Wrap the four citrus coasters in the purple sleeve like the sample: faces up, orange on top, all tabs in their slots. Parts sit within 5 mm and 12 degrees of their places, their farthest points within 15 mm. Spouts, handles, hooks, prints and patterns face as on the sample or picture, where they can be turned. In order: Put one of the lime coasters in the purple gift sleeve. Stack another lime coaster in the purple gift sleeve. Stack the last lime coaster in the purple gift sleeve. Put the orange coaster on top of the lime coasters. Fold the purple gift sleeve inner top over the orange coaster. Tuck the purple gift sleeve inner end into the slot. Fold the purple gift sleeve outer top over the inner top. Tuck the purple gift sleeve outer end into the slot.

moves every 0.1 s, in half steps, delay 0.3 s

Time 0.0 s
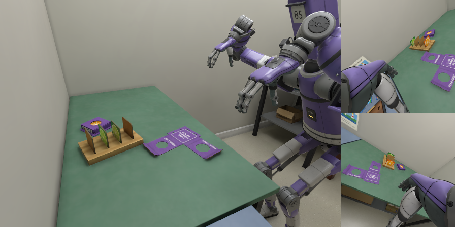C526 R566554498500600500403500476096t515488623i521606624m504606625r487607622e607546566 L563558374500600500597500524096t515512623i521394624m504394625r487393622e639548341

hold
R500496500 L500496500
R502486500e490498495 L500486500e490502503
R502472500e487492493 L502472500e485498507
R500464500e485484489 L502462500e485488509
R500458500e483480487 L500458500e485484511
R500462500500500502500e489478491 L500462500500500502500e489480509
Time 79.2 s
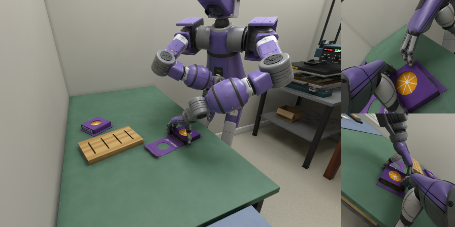C526 R535620460496600497413495451096t515476617i521617618m504618618r487618615e490546468 L511624434496600505562506422096t515513622i522395623m504394623r488394621e590541409

R500506500
R500506500 L500500500498500499500
R500506500 L500500500
R500508500 L500502500
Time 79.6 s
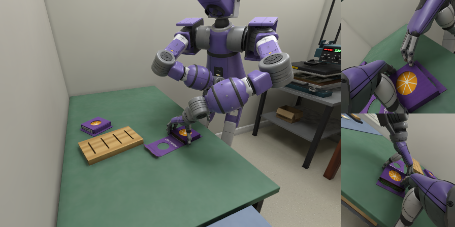C526 R535620460496600497413495451096t515476617i521617618m504618619r487618615e491547468 L511624434497600504562505422096t515512622i522394624m504394624r488395621e589541409

R500508500 L500502500501500498500
R500510500 L500502500500500497500i499519504m499505501
hold
Li499517504
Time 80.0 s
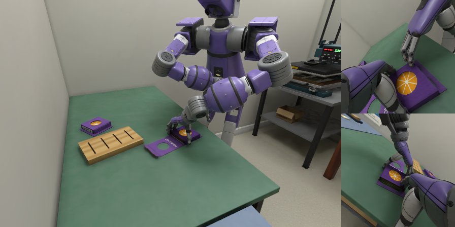C526 R535621460495600497413494451096t515476617i521617618m504618618r487618615e491547468 L511624434497600503562504422096t515512622i521394623m504394624r488395621e588540409

hold
Rm501498502
Li500519504m500506501
R498506499 Lt500482502i500523504m500507501
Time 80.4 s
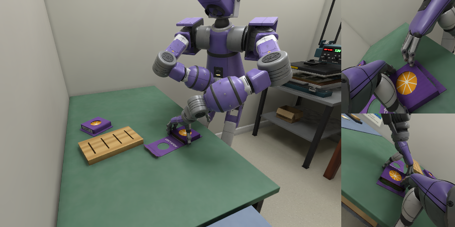C526 R535621460494600497413493451096t515476617i521617618m504618618r487618615e492548468 L511624434498600503562503422096t515512623i521393623m504393624r488395621e588540409

R498502499m501497502 Lt500474503i499528504m500510501
R498500499 Lt500473503i499528504
R500498500m502497502 Li499529505
hold
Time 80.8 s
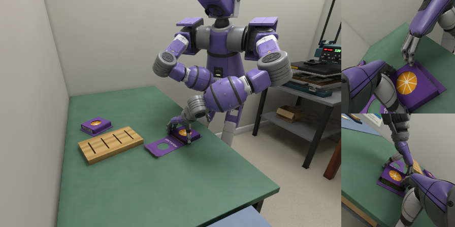C526 R535621460494600497413493451096t515476617i521617618m503618619r487618615e492547468 L511624434499600502562503422096t515511623i521394623m504393624r488395621e588540409

R501500498 L501502498
Li499530504
hold
L500502500500500500500
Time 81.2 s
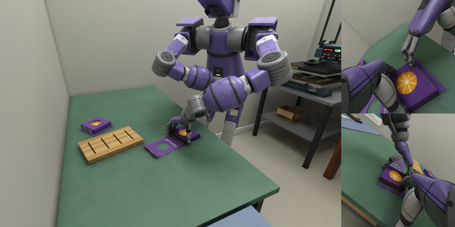C526 R535620460495600497413494451096t515476617i521617618m504617619r487618615e491547468 L511624434499600502562502422096t515511623i522393623m504395624r488395621e588540409

Li499528504m500507501
Rm501498500
L501502498
Rm501499500 Li499530504
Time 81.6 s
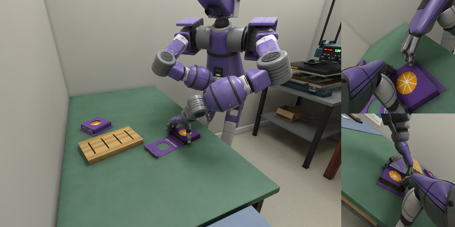C526 R535620460495600497413495451096t515476617i521617618m504617619r487618615e491547468 L511624434499600502562502422096t515511623i521394623m504396624r488395621e588539409

hold
Rm500499500 Li499528505m500506501
Lt500478503i499523505m500505501
R500502500 L500502500t500491502i500510503m500502500
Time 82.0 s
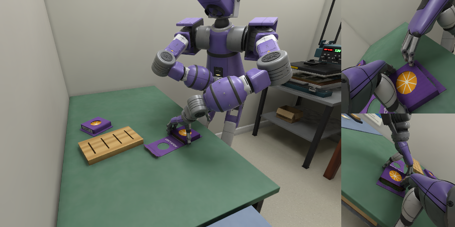C526 R535620460496600497413495451096t515476617i521617618m505617619r487618615e491547468 L511624434499600502562502422096t515511623i522394623m504397625r488395621e588539409

R500504500 Lt500501500i500501500m500500499
L499502502t500501500i500500499m500499500r500499500
R500504500m499500501 Lt500501500i500500499m500498500r500497500
Lt501500500i500498499m500497501r500496499
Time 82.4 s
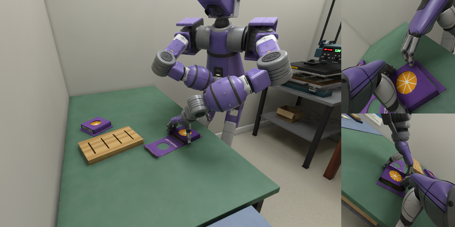C526 R535621460496600497413495451096t515476617i521617618m505617618r487618615e491547468 L511624434499600502562502422096t515512623i522392623m504396624r488395621e588540409

Lt500502499i500495497m500495499r500495498
Lt501510494i500487492m500490495r500491495
Lt500511494m500491495r500492495
L499500502t500506496i499493496
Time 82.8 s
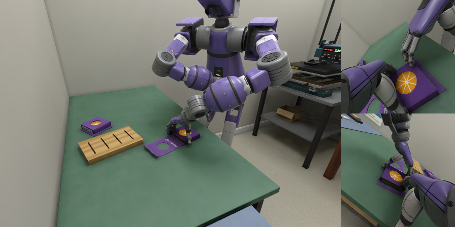C526 R535621460495600497413494450096t515476617i521617618m504617619r487618615e491547468 L511624434499600502562502422096t515515622i522389620m504391624r488390620e588540409

Li499500500
Lt501499500i500503502
Lt500499501i500504503
Li500504503
